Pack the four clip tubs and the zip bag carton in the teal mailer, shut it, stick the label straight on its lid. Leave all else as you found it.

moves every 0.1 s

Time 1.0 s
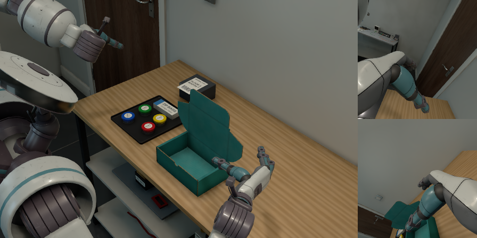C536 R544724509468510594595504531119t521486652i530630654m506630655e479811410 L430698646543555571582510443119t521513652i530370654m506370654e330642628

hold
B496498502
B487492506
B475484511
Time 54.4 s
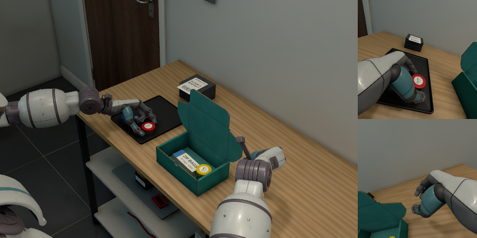C536 R561744531474564572594500534029t521533653i530583654m506583655e510735377 L469780618565566462450500414045t521487654i521397655m509446593e309750586

hold
Lt500498500
Lt500495500i500504500
Lt500491500i500507500
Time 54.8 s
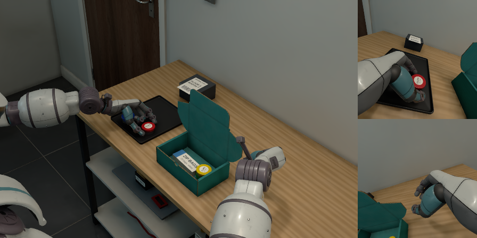C536 R561744531474564572594500534029t521533653i530583654m506583655e510735377 L469779618565565462450500414041t521484654i521399655m509446593e308750586

Lt500489500i500510500
Lt500489500i500511500
Lt500500499i500502499
Lt501498499i501505499m500500498
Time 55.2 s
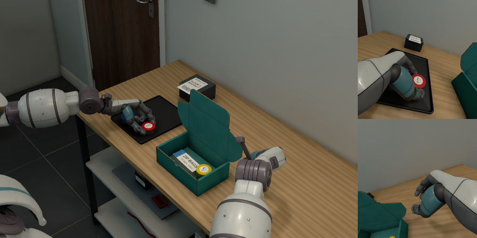C536 R561744531474564572594500534029t521533653i530583654m506583655e510735377 L469779618565565462450500414031t521478653i521406655m509446593e308750586

Lt501494499i501508499m500501496
Lt501491499i501509499
Lt501490499i501509499m500500496
Lt501489499i501509499m500500496
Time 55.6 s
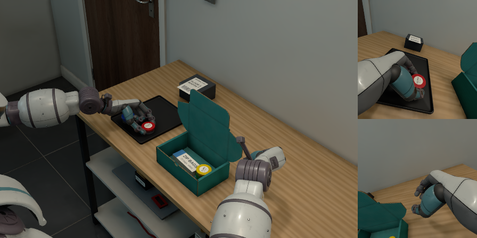C536 R561744531474564572594500534029t521533653i530583654m506583655e510735377 L469779618565565462450500414029t521477653i522408655m509446588e308750586

Lm500500496
Lm500500496
L500499500
L500494500t500491499m500500496
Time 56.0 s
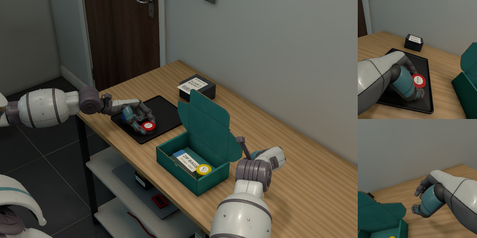C536 R561744531474564572594500534029t521533653i530583654m506583655e510735377 L469779618565565462450500414028t522476653i522407655m509446584e308750586

L500487499
L501478497500501500500m500499497
L503471493500502500500
L508467484500505500500
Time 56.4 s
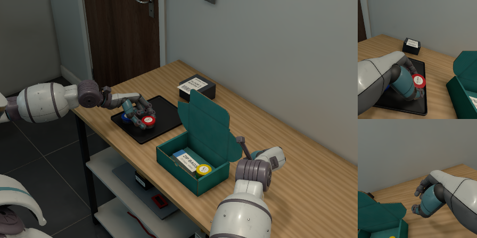C536 R561744531474564572594500534029t521533653i530583654m506583655e510735377 L470770616565565461448500415029t521476653i522407655m509445580e308747587

L512468474500509500500m500499498
L516473465500511500500e512491508
L518480460500512500500
L519486456500512500500
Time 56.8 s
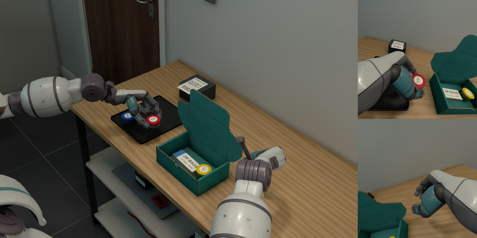C536 R561744531474564572594500534029t521533653i530583654m506583655e510735377 L476759601558566451435500424029t521476653i522408655m509445578e313744590

L520490456499512500500
L524493457499511500500
L528495459500509500500
L532497461500506500500e534510498
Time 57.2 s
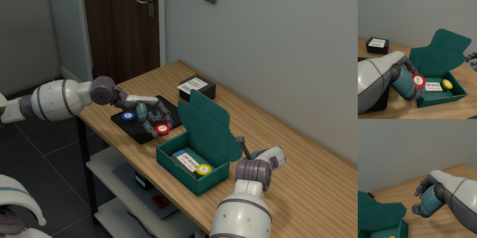C536 R561744531474564572594500534029t521533653i530583654m506583655e510735377 L486756583550566444425500434029t521476653i522408655m509445578e324747590

L535500463500504500500e537511496
L537501465e539512494
L535501467499502500500
L527500474
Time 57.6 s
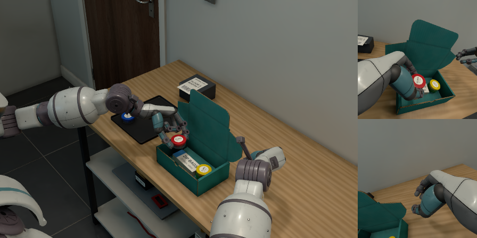C536 R561744531474564572594500534029t521533653i530583654m506583655e510735377 L501757568548565441423499437029t521476653i522408655m509445578e340752588

L519500483500501500500
L509500492
hold
hold
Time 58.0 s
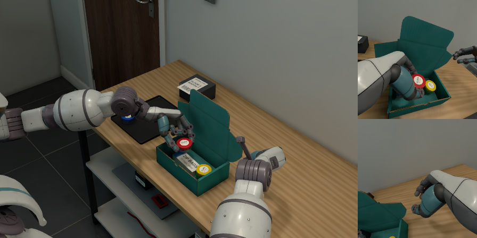C536 R561744531474564572594500534029t521533653i530583654m506583655e510735377 L504757565547565441422500437029t521476653i522408655m509445578e346754586

hold
L503504499
L506510497
L510517495
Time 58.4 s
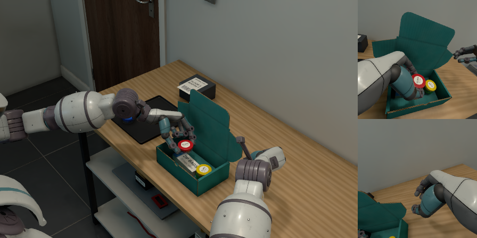C536 R561744531474564572594500534029t521533653i530583654m506583655e510735377 L506759564547565441422499437029t521476653i522408655m509445578e347755586

L513521494
L513523495t502491499
L511522495
L507520496
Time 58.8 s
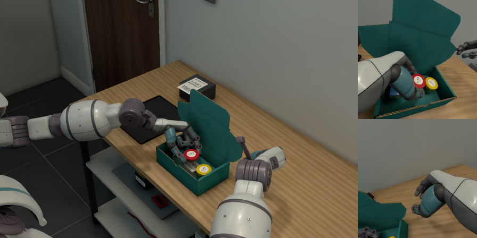C536 R561744531474564572594500534029t521533653i530583654m506583655e510735377 L511768562547565441422499437029t522476653i522408655m509445578e351759582

L504517497
L502513498
L501509499t501493499i501507499
Lt500498500i500502500
